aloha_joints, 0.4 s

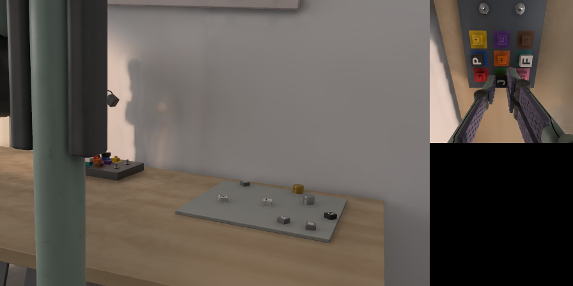R joints -57 95 94 60 83 89 90, 813 299 781, 0 0 -100, -100 4 0, 17. Torso joints 582. Base. Camera -241 -390 1027, 94 30 -18, 32 -95 6
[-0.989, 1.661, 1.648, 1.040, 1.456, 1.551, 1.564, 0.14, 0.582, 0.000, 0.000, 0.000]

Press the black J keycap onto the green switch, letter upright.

[-0.988, 1.652, 1.653, 1.041, 1.460, 1.542, 1.563, 0.00, 0.582, 0.000, 0.000, 0.000]
